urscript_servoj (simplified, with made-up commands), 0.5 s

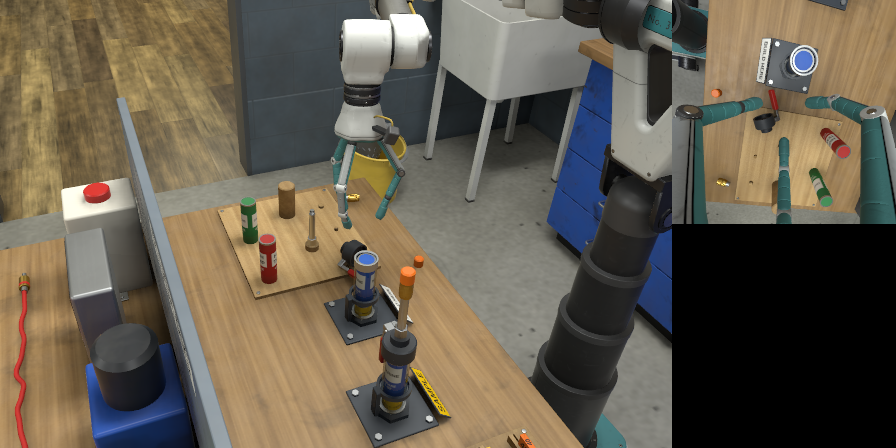R joints 78 63 -87 133 80 -80 89, 452 -192 166, 5 14 -99, 95 -32 0, 64, tips 0 -38 199, 33 19 199, -34 20 199. Torso joints 473. Base. Camera 842 607 804, -32 -73 -60, -92 38 2
servoj([1.3556, 1.0956, -1.5138, 2.3218, 1.3987, -1.3890, 1.5537])
rq_move(162)
set_thumb([0.000, -0.038, 0.199])
set_index([0.033, 0.019, 0.199])
set_middle([-0.034, 0.020, 0.199])
set_torso([0.473])
set_base([0.000, 0.000, 0.0000])

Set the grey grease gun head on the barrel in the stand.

servoj([1.1923, 1.3359, -1.5124, 2.1510, 1.5874, -1.1040, 0.8570])
rq_move(161)
set_thumb([0.000, -0.039, 0.199])
set_base([0.000, 0.000, -0.0001])
